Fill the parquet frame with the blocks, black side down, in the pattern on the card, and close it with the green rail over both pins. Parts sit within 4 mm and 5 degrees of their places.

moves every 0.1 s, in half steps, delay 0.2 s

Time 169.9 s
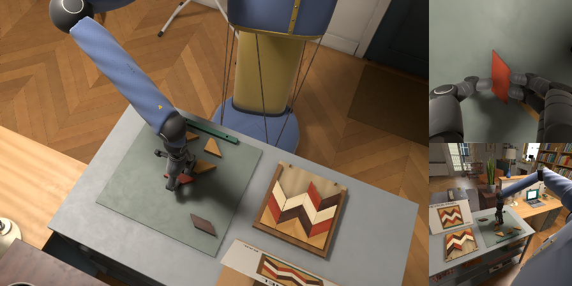C561 R470847409500600499541500591029t500474660i515525661m485525660e402704472

R502496501t500503498m500498499
R504480501
R506460502
R517452500499498502500t500504498
R530456499499494502500t500505498i500497499m500497499e513476488
R553472497500488500500e528484472
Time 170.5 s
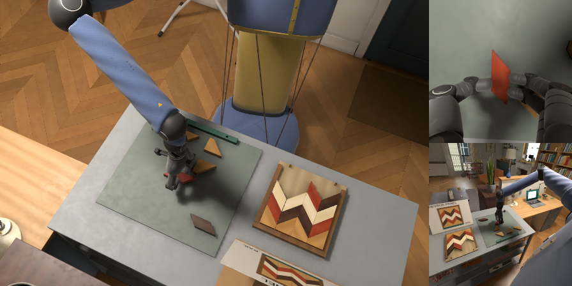C561 R470843409500600499541501591029t500473658i515524660m485525660e402702473

R576488493502484501500e540496458
R597498493502482501500t500506498i500495499m500496499e559504442
R611498492500478500500e567504438
R619496493500476500500e577504434
R623496494500476500500e584506434
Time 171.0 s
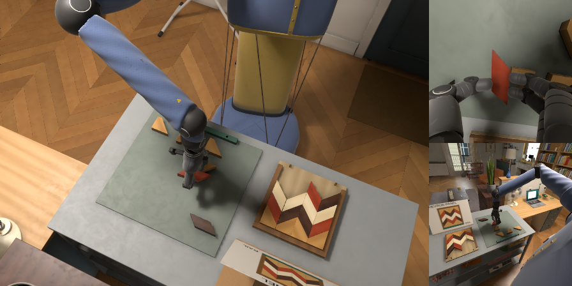C561 R487838407500600500530501595028t500474659i515525660m485525660e412698463

R626496491500476500500e587508437
R622498490500476500500e589506442
R622496490498476499500
R621496492498474499500
R623498492500474500500
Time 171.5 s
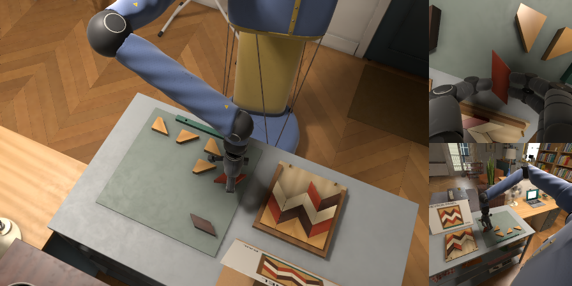C561 R520838405499600500508500600028t500474659i515525661m485525660e436698445

R624498490500476500500e601506456
R623498492500476500500e603502461
R620498491498476499500e603506467
R611500492498478499500e594510474
R600498492498480499500e585510480
